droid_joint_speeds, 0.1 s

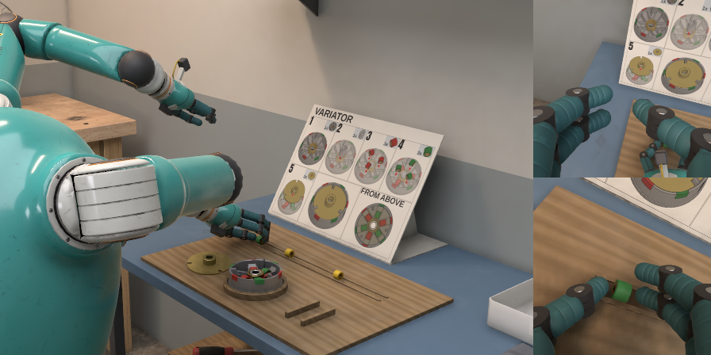R joints 107 -5 -98 50 -144 70 -16, 626 180 32, 83 -5 -56, 23 -88 41, 22, tips 0 -20 145, 12 18 146, -12 19 147. L joints 135 89 -104 131 -127 73 3, 558 284 292, 80 19 -56, 23 -97 0, 17, tips 0 18 146, 12 -16 147, -12 -17 147. Torso joints 430. Base. Camera -402 -1140 674, 60 75 -29, 78 -62 0

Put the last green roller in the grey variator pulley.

[0.00, 0.00, 0.00, 0.00, 0.00, 0.00, 0.00, 0.88, 0.000, 0.042, 0.000, 0.000, -0.041, 0.000, 0.000, -0.051, 0.000, 0.00, 0.00, 0.00, 0.00, 0.00, 0.00, 0.00, 0.87, 0.000, 0.000, 0.000, 0.000, 0.000, 0.000, 0.000, 0.000, 0.000, 0.000, 0.000, 0.000, 0.00]
